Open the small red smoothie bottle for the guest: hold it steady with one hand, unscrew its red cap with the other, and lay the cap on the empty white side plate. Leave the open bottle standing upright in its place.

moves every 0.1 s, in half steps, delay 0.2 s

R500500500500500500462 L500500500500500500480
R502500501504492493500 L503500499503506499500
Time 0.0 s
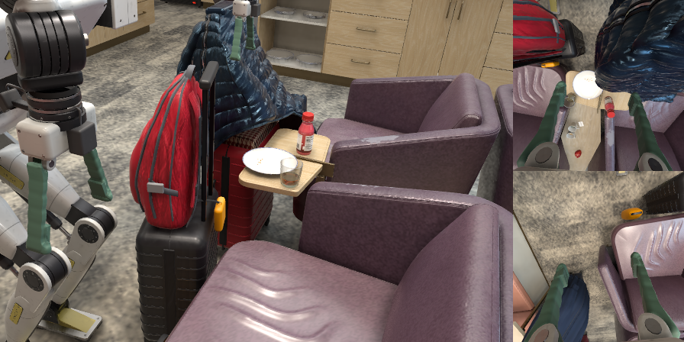C530 R438610394500600500534500594124e367514382 L495616636500600500534500594124e430513662

R502500501514482483500 L509500501506518499500
R502500501520470470500e415542455 L513498502508530498500
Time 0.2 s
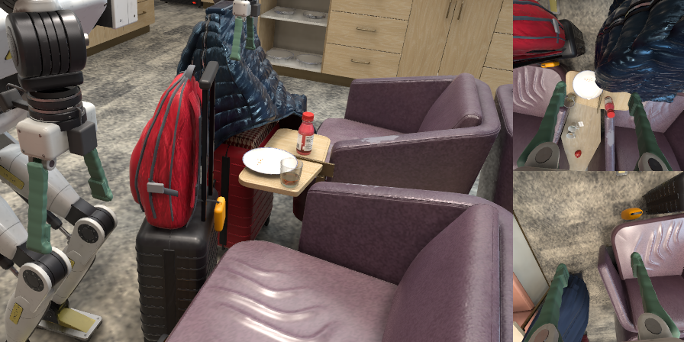C530 R438610394501600500534500594124e367514382 L495616636500600500534500594122e430513662

R504500505525462459500 L517496499511536498500
R506500509525460452500 L522496500511540498500
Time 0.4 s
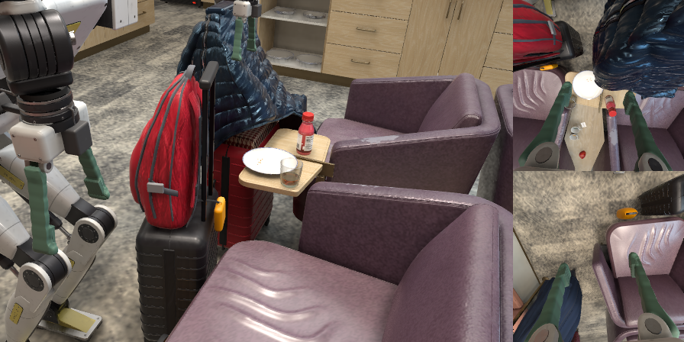C530 R438610394508599507525492596110e363516379 L497616636500600502542498591104e431512661

R508502510522464450500 L526500501511544498500
R509500511517466449500 L529500500512544496500
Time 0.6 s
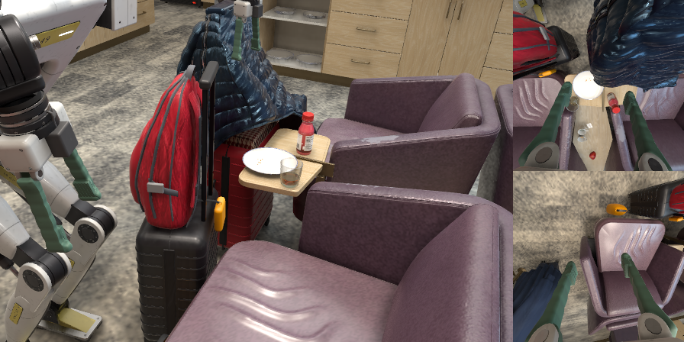C530 R439610395522596518508480598086e352523373 L499615636502600506554494584104e433510658

R508500513515470450500 L530500498512544496500
R510500514513474448500 L530500498512544496500e516498487
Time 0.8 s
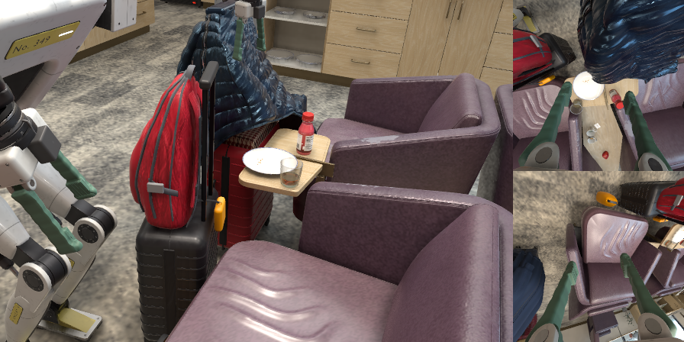C530 R440610396536589528491473596086e340535367 L501615636504599510567490573104e435509655

R509502516513478448500 L532500500509542497500e516510498
R511504519511480447500 L533502501509544497500e515508496
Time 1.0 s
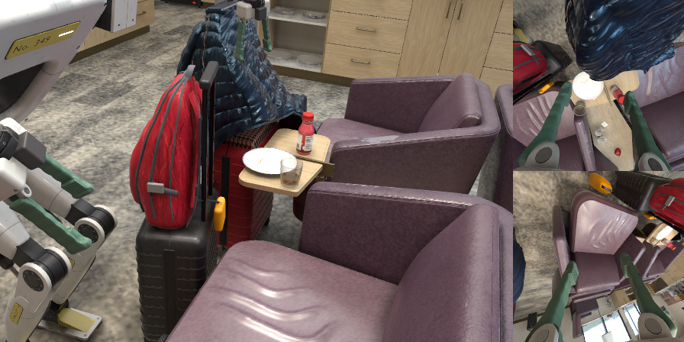C530 R441610397548579537476472593086e330548364 L505615636507599513578486561104e437507653

R516504523509482443500e443646520 L536504500512546496500
R517504526507482440500e448630530 L537502498512548496500
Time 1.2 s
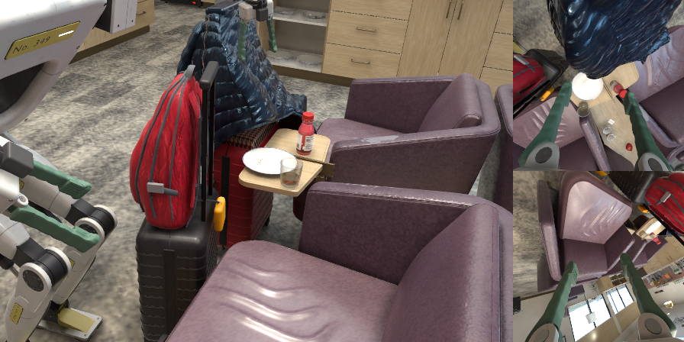C530 R442610399559567544463473589086e323564363 L508615636510598515587484547104e438508652

R522510532506484434500e451624542 L540502498514552497500e516512501
R529512543506488427500 L543504500514556497500e517518507
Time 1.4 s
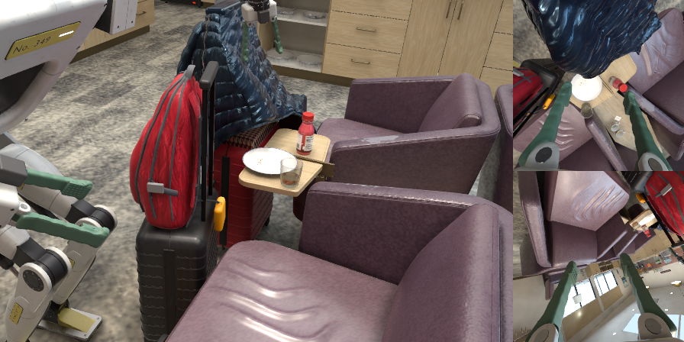C530 R444611402569552551452480586086e317580365 L512616636514597518593481530104e440508651

R535516552505492428500 L547506502514556497500
R539516557501494433500 L544506503513554499500
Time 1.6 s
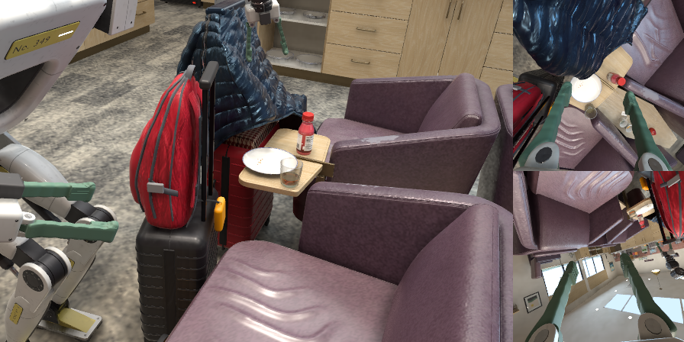C530 R446612405576533556444492582086e312592369 L516616636518596519597479510104e442509650

R546520564496496437500 L541508503514552500500
R552524573492498440500 L540510505514552500500
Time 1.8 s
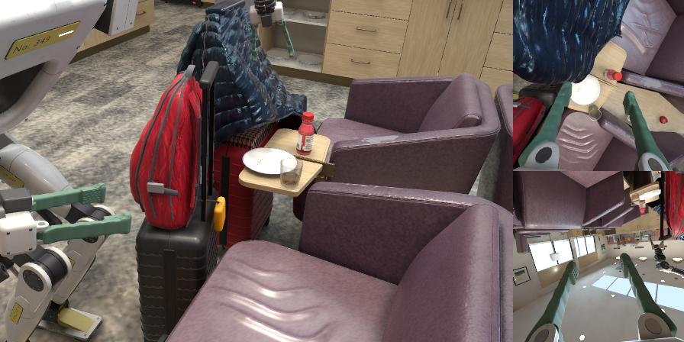C530 R450613411580512558441506580086e310605373 L521616636523595520597479489104e443510650

R558524587489498445500 L540512508512552501500
R561524596484498448500 L538514508511552502500
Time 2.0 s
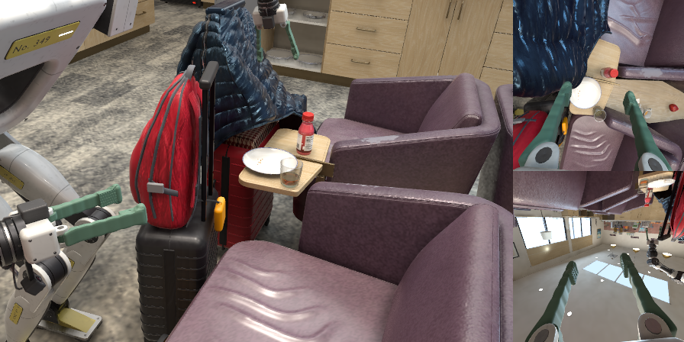C530 R455616418580495559443521579086e313616377 L525617636526594520593481469104e445510649

R562524604479496452500 L535518512512552503500
R564524610475496454500 L533522512511550505500
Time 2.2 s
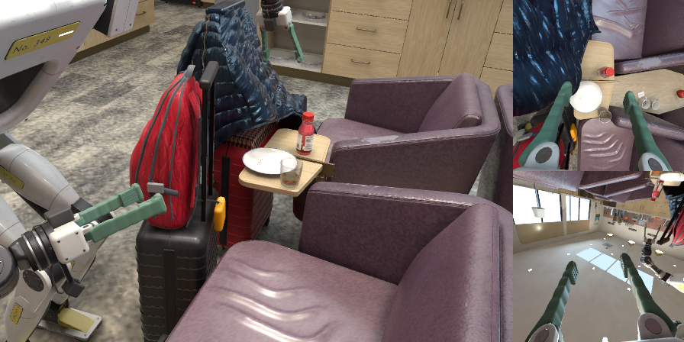C530 R461618428578482560448535578086e320628383 L530619637529594519586483451104e446510649

R562522616471496457500 L533526512510550507500
R559522621467494456500 L529528514510550507500
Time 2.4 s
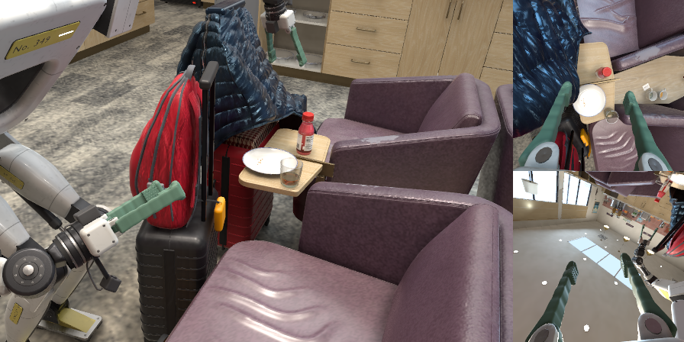C530 R468620439573473563455550574086e330637388 L533621639531594517575487435104e448511648

R556522622462494456500 L526532515507550507500
R553522622461494454500 L526534515506550506500
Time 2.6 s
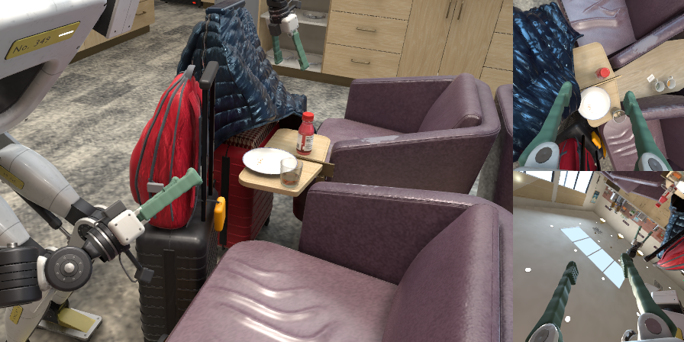C530 R474622451567468567463565567086e341643392 L537624640531594515562492422104e450513648

R550522623458494455500 L524538518504552508500
R549522622455494453500 L522540517504552508500
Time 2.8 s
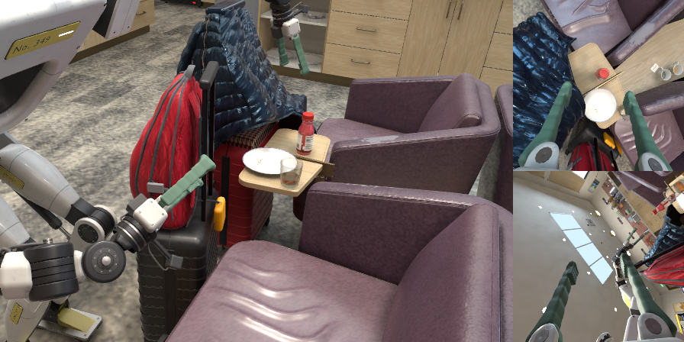C530 R480624464560466573475578557086e353646395 L540627641531594512547496412104e452515648

R547524620452496449500 L520540516503554507500
R544528618451496448500 L519542515503556507500
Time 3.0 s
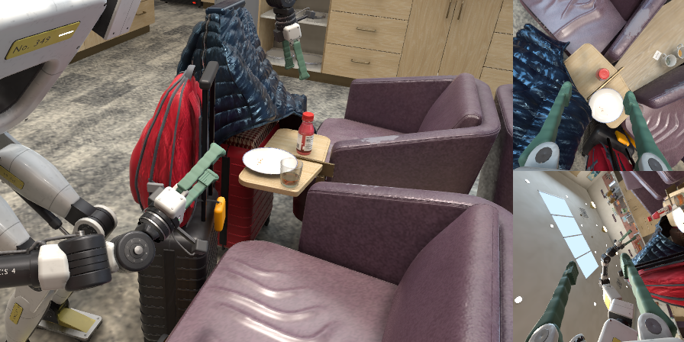C530 R486626478552468579489589544086e365646398 L542631643529595507529499404104e454517648

R542532617447496446500 L518544517501556506500
R541534614447496443500 L519546515499558504500
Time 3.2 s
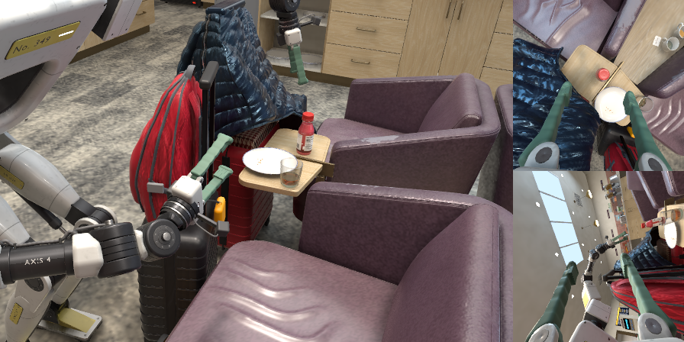C530 R491628491545471585507596529086e377644401 L544636645528596503509500400104e457520648

R543538613447496438500 L517546514499560502500
R543542613447496436500 L516544513497562501500
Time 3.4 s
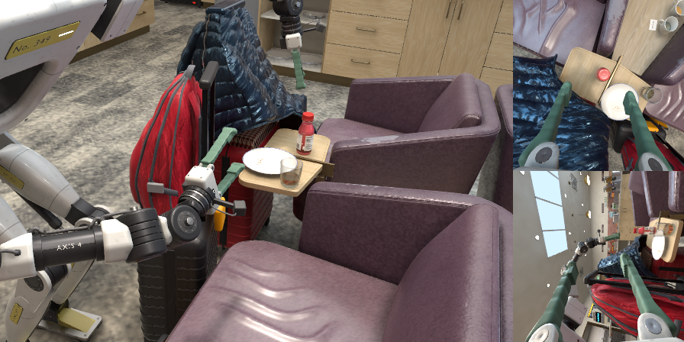C530 R495631504538479590527596511086e389640404 L546640647525597498488501401104e460523647

R543544613446496433500 L515540510497564498500
R541548612446496430500 L513538509496566495500
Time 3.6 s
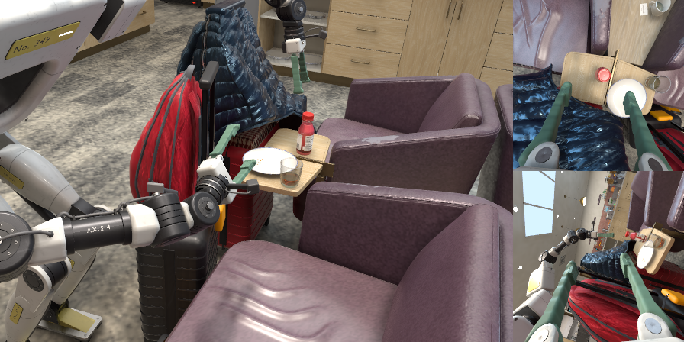C530 R499635516533487594549587495086e401635408 L548645648523597492466500406104e463527647

R537548607449496429500 L511532505494562494500
R534548600452498432500 L508528503494556494500
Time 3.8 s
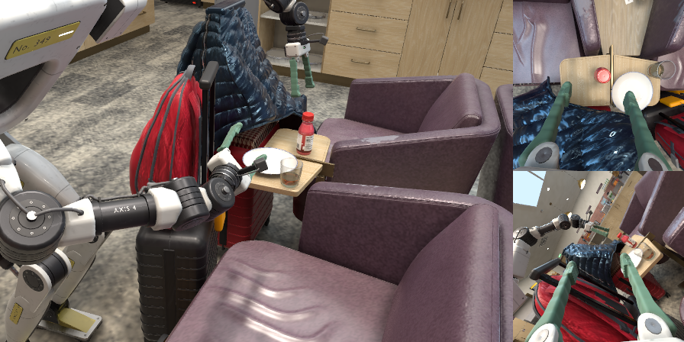C530 R504640528529497596570569481086e411629414 L550650649521597485445499417104e466532647

R528542588459498439500 L506524499496546495500
R520534574466498446500 L503522495498538496500
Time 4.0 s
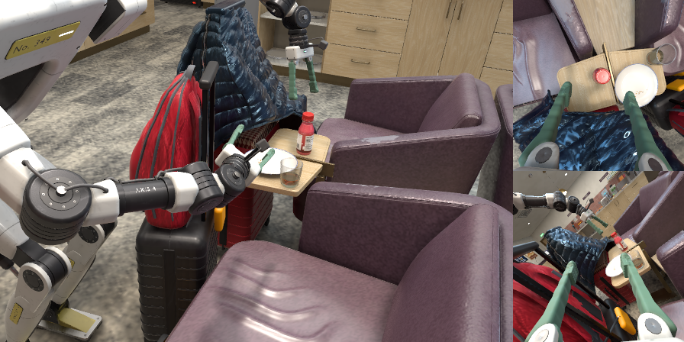C530 R507645540528507596585545472086e420623422 L551653649518596479427499431104e468537647

R514524558473500453500 L504524491498524496500
R509518544481500463500 L506530492
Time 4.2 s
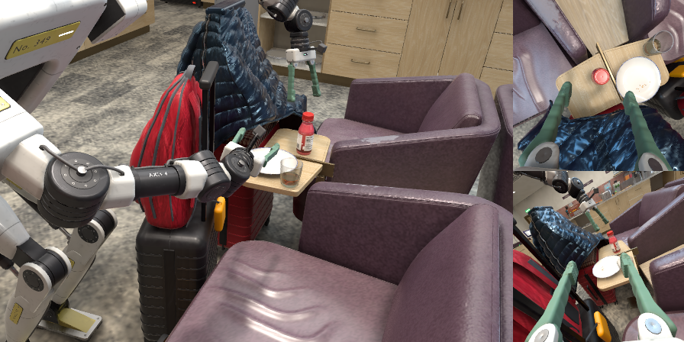C530 R510649549528513595593521469086e426619429 L551656649516595475417499444104e470541647

R505510528488500478500 L504524493
R502504511
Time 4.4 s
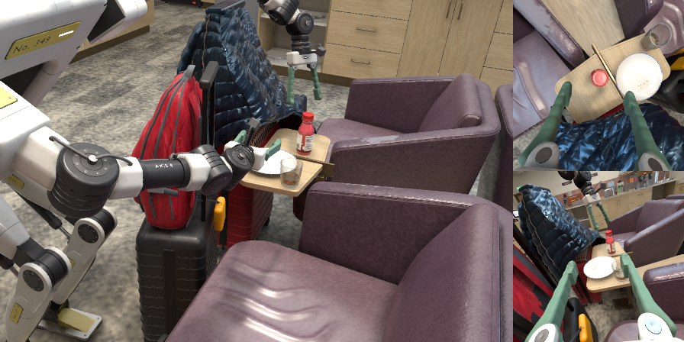C530 R511651555531516594595502469086e428617435 L551658648515595473413500451104e472544646

R500500500498500499500
R498500499
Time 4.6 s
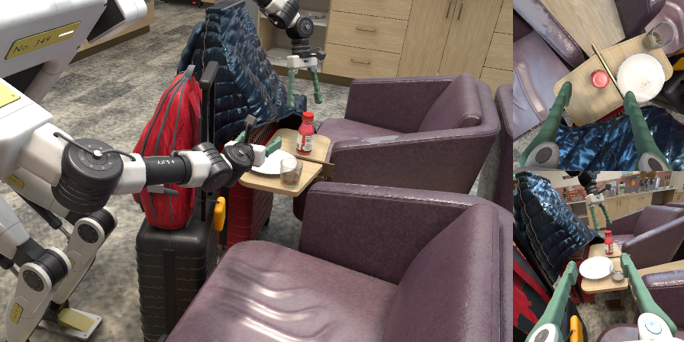C530 R512652558532518593595495469086e429616437 L552661648515595473413500450104e472546646

L500500500500500500484
L501514498
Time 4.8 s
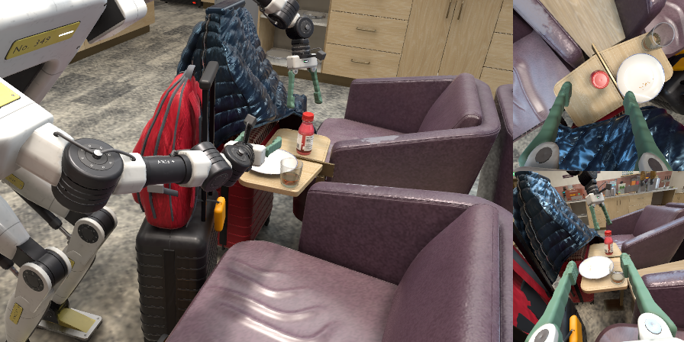C530 R512652557531518593595495469086e430616437 L552660648515595473413500450104e472546646

L503532495
L504554491
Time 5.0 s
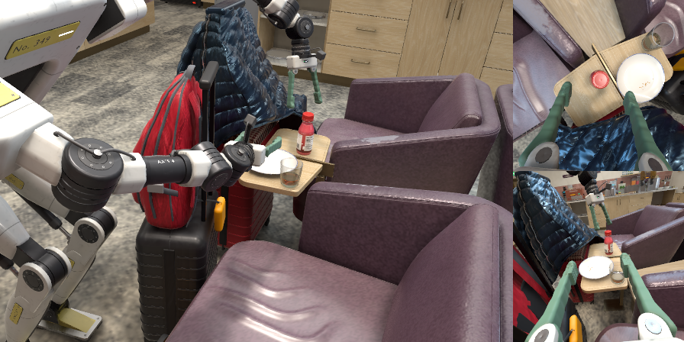C530 R512652558531518593595495469086e430616437 L552661648515595473413500450104e472546646

L506570487
L510576485
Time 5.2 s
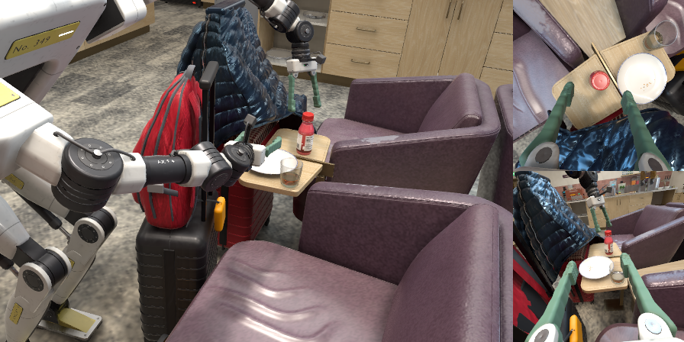C530 R512652558531518593595495469086e430616437 L552665647515595473413499450089e473548646

L511574483
L511566481
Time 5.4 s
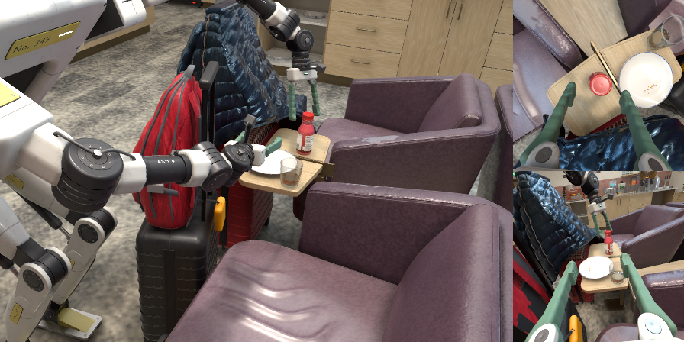C530 R512652558531518593595495469086e430616437 L553673645515595473413499450088e475554645

L508556484
L509542487
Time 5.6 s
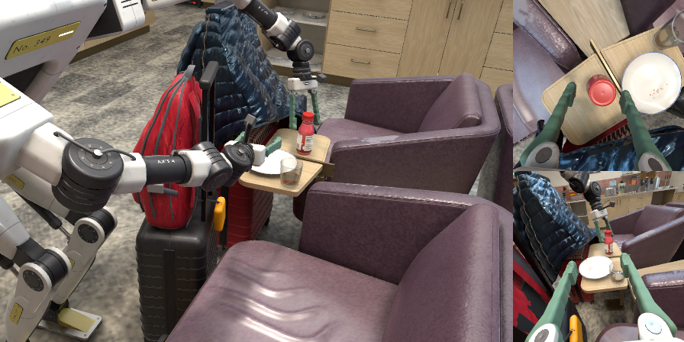C530 R512652558531518593595495469086e430616437 L554681644514595473413499450088e478561643

L506534492
L503520495
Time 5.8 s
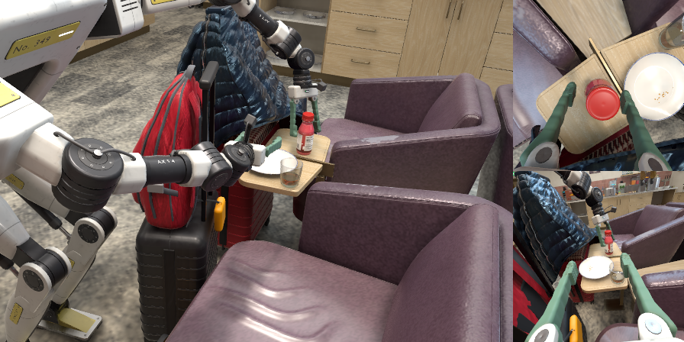C530 R512652558531518593595495469086e430616437 L555686642515595473413499450088e479566641

L499508497
L501500498
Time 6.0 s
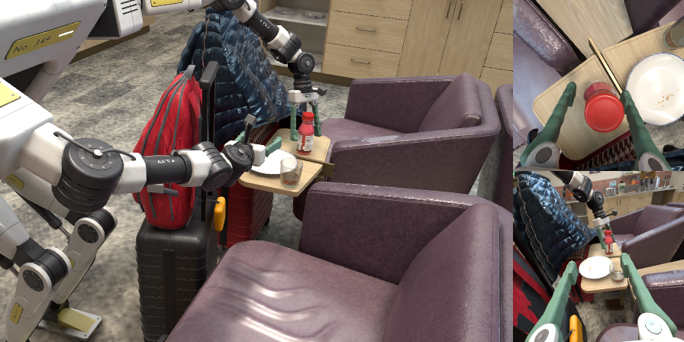C530 R512652558531518593595495469086e430616437 L556690641515595473413499450088e480570640

hold
L500500500500500500460
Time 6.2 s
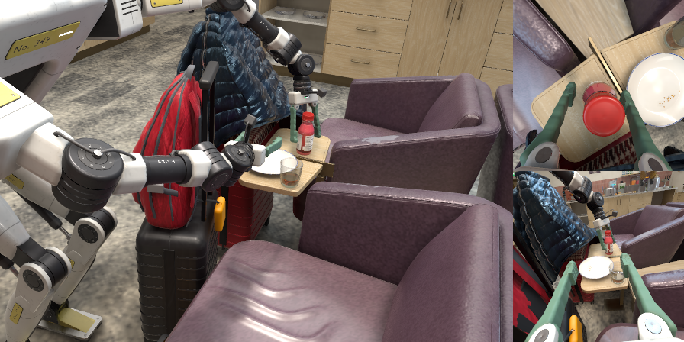C530 R512652558531518593595495469086e430616437 L556690641515595473413500450088e480571640

L500500500500500500460
L500500500500500500460
hold
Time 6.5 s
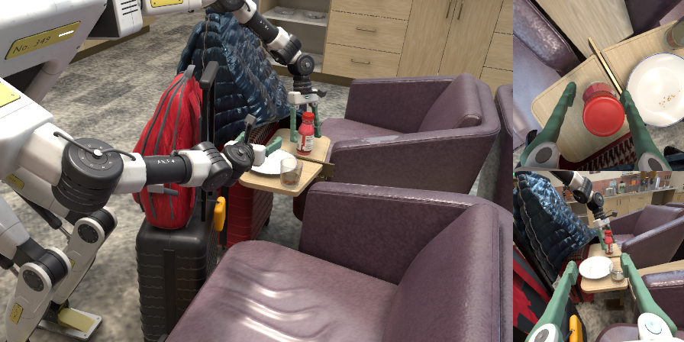C530 R512652558531518593595495469086e430616437 L556690641515595473413500450088e480571640

L500500500500500500460
L500500500500500500460
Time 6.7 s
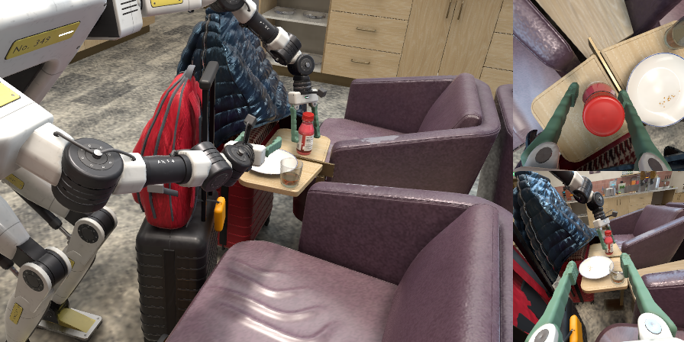C530 R512652558531518593595495469086e430616437 L556690641515595473413500450072e480571640

L502500501500500500490
L502500501500500500490
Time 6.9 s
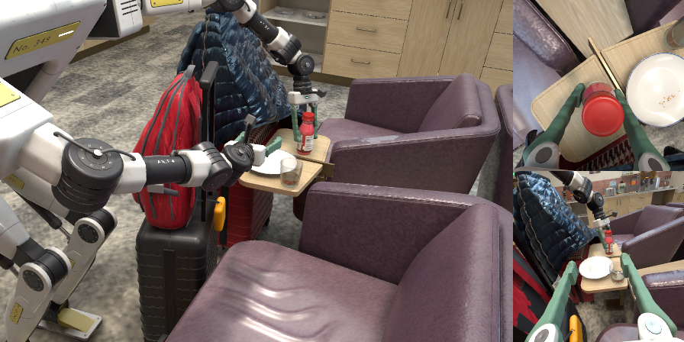C530 R512652558531518593595495469086e430616437 L556690641515595473413500450055e480571640

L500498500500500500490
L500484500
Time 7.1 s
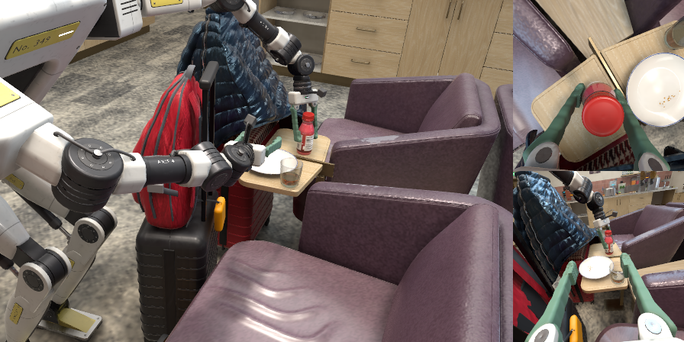C530 R512652558531518593595495469086e430616437 L556690641515595473413500450054e480571640

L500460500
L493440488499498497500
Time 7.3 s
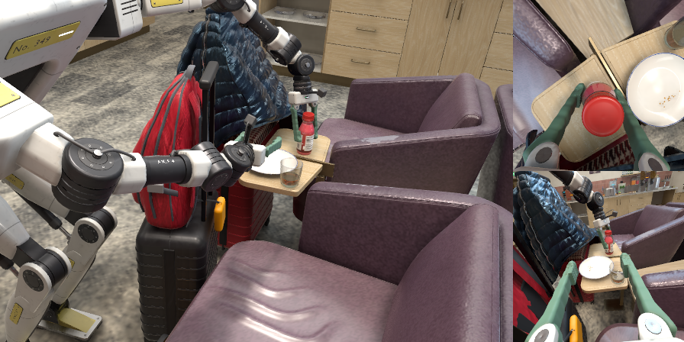C530 R512652558531518593595495469086e430616437 L556690641515595473413500450054e480571640

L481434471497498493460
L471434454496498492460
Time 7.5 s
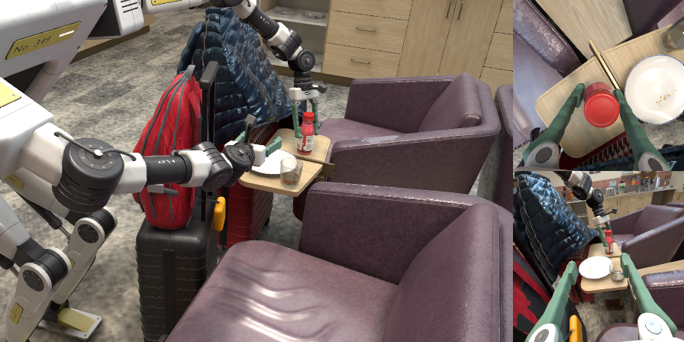C530 R512652558531518593595495469086e430616437 L556685641516595473413500450055e480567641

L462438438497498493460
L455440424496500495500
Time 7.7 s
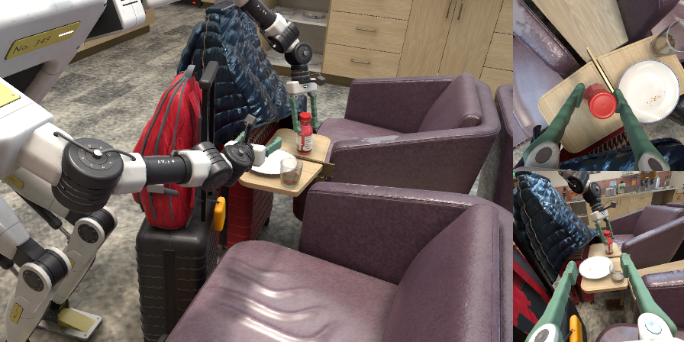C530 R512652557531518593595495469086e430616437 L553678637519594472414503449055e478558643

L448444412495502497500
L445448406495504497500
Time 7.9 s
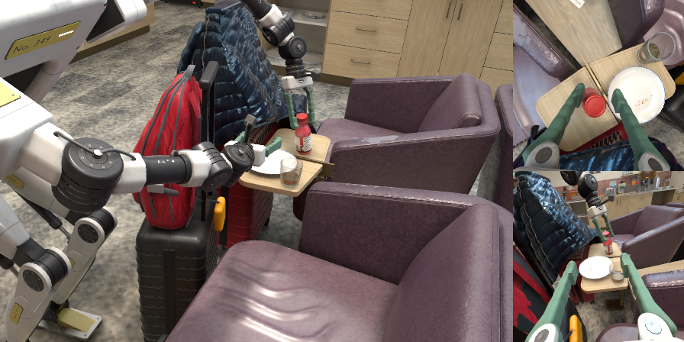C530 R512652558531518593595495469086e430616437 L549671630522593471415505448055e474548644

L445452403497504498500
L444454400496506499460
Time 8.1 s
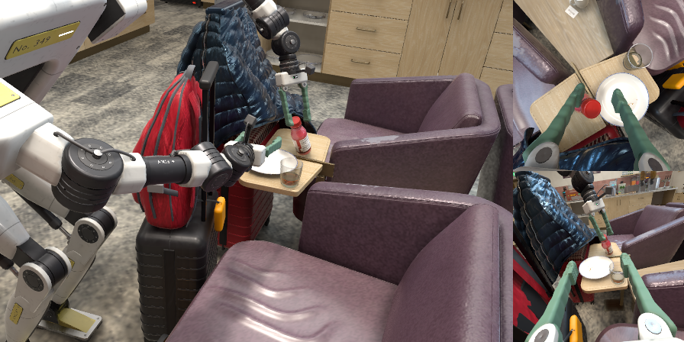C530 R512652558531518593595495469086e430616437 L543665620524592469414505449055e471539645

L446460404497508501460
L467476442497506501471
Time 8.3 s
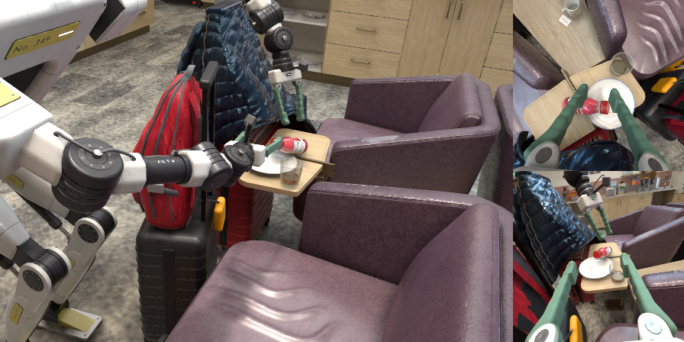C530 R512652558531518593595495469086e430616437 L538660610525591468414506450036e468532644

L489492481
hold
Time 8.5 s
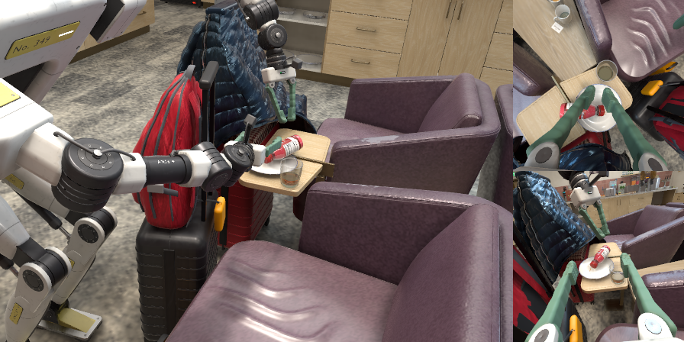C530 R512652558531518593595495469086e430616437 L532656600524591467412506453008e466527643

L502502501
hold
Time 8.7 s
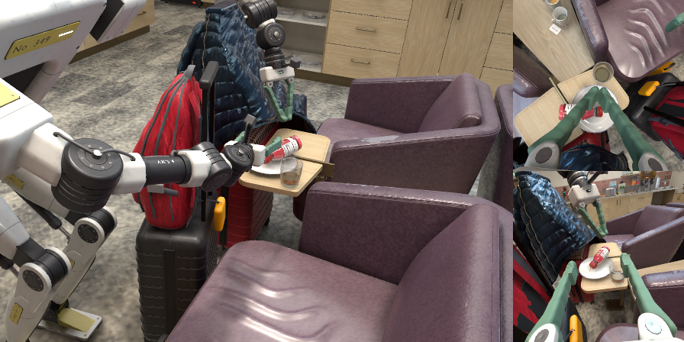C530 R512652558531518593595495469086e430616437 L532656599524591466412506453000e465526642

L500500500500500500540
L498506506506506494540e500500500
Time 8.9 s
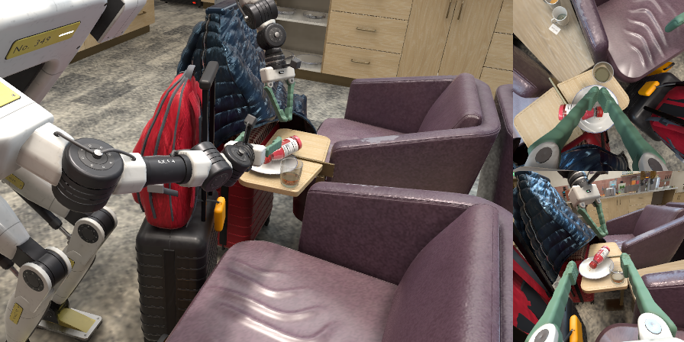C530 R512652558531518593595495469086e430616437 L532656600524591466412505453000e465526642

L498516513514516490540e502508504
L497532522518526483540e506516506
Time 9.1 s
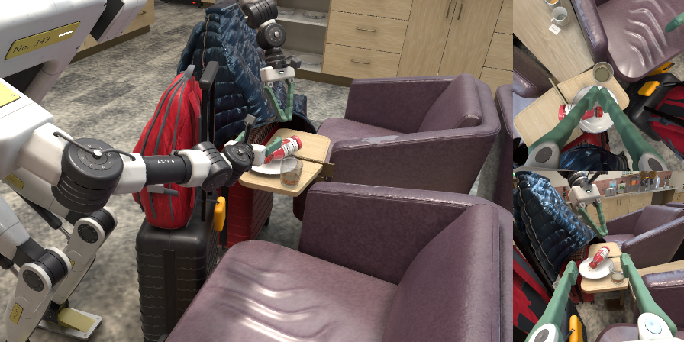C530 R512652557531518593595495469086e430616437 L532656600524591466412506453004e465526642

L496548531520534477540
L496558538529540474540e517524497
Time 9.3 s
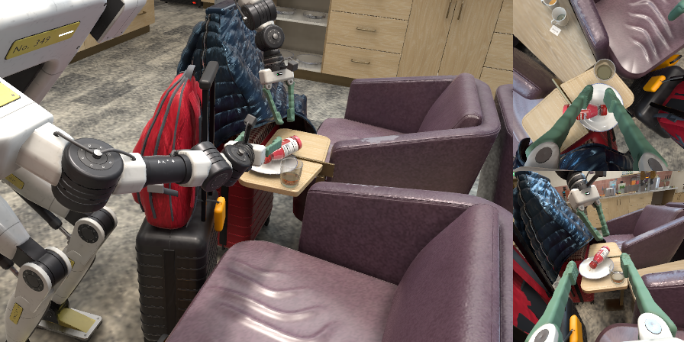C530 R512652558531518593595495469086e430616437 L532658601526592470409513460030e465527643

L497560541540546476529e522526488
L497556537548548479500e526528483
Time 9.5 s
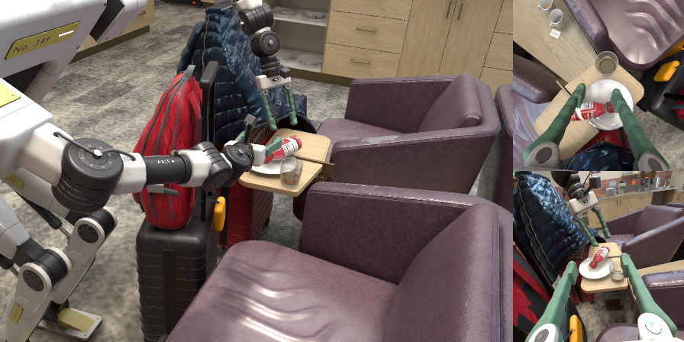C530 R512652558531518593595495469086e430616437 L531664605530592474406524474058e467529643

L498550535551546481500e526534486
L498546532553546485500e527536485
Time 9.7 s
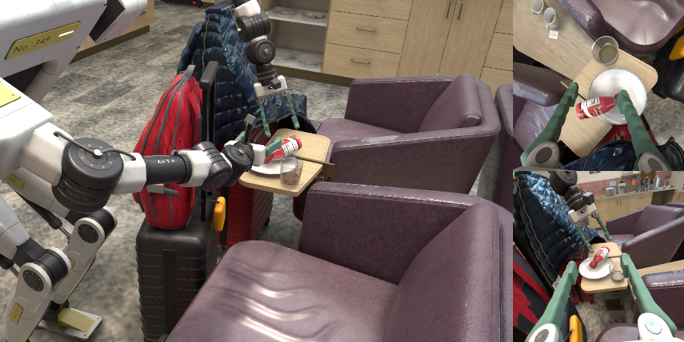C530 R512652558531518593595495469086e430616437 L531670609534592482406534496080e469532642

L499542531554546491500e531542480
L502538526557544495500e533544472
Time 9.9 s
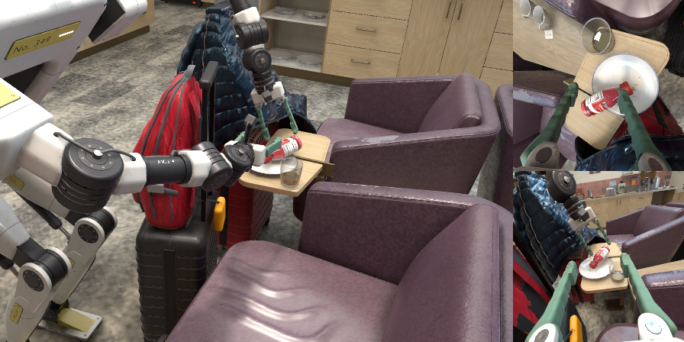C530 R512652557531518593595495469086e430616437 L531675613538592494410539519080e472535641

L504532522557542497500e537544460
L501528520557542502500e537548455
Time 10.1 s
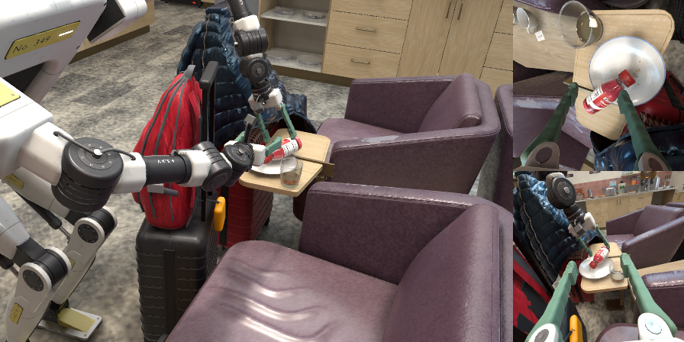C530 R512652558531518593595495469086e430616437 L531680616541591505416535541080e475540639

L503524517556540506500e536550450
L504522515550534507500e534554453
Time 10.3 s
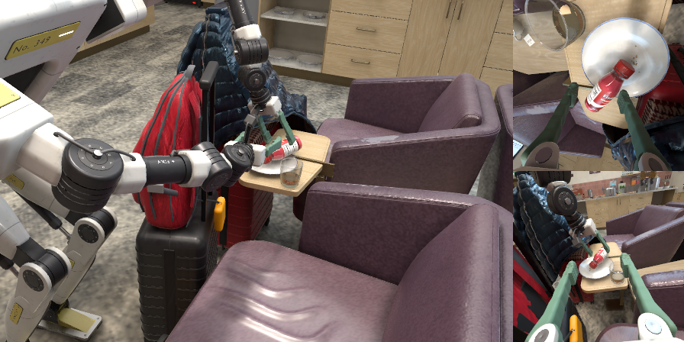C530 R512652558531518593595495469086e430616437 L531683618543588518424525560080e478545635

L506522513543528507500e526558462
L509532518528516504500e516554487
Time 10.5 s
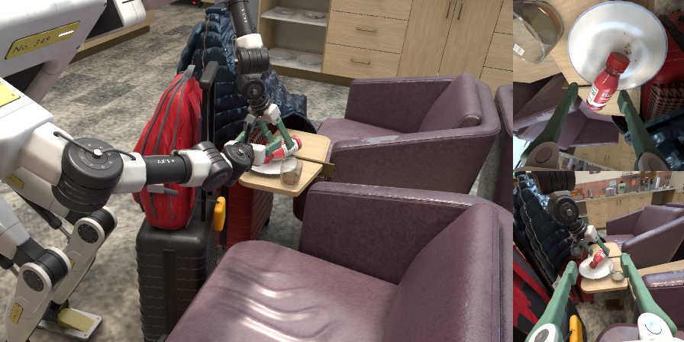C530 R512652558531518593595495469086e430616437 L531685620544585528434510574080e482550630

L513544523e507550500
L513544523
